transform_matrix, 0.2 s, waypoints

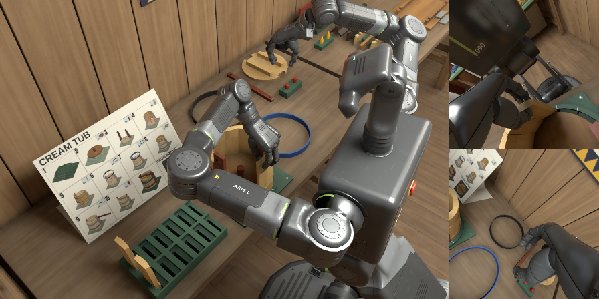R 401 -331 302, 0 0 -100, 99 16 0, 40, tips 15 20 124, 24 74 126, 6 74 125, -10 40 66, -22 39 59. L 302 -25 178, -4 0 -100, 99 -14 -4, 10, tips 15 -34 124, 24 -58 125, 6 -59 125, -10 -43 56, -22 -42 51. Base. Camera -66 707 1146, 38 -55 -74, -85 -53 -4
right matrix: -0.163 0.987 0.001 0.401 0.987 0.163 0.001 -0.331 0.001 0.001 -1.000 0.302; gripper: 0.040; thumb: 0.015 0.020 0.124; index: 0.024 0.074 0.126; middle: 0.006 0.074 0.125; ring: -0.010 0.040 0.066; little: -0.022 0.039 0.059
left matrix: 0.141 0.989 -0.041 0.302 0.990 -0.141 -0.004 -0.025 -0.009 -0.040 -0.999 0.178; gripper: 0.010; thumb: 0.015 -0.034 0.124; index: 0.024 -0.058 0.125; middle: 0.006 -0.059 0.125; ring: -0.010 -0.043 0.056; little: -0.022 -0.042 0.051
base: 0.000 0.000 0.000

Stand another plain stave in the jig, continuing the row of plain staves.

right matrix: -0.163 0.987 0.001 0.401 0.987 0.163 0.001 -0.331 0.001 0.002 -1.000 0.302; thumb: 0.015 0.019 0.124; little: -0.021 0.039 0.059
left matrix: 0.141 0.989 -0.034 0.302 0.990 -0.141 0.001 -0.025 -0.003 -0.034 -0.999 0.165; gripper: 0.000; thumb: 0.016 -0.041 0.122; index: 0.023 -0.054 0.124; middle: 0.006 -0.055 0.123; little: -0.021 -0.041 0.051
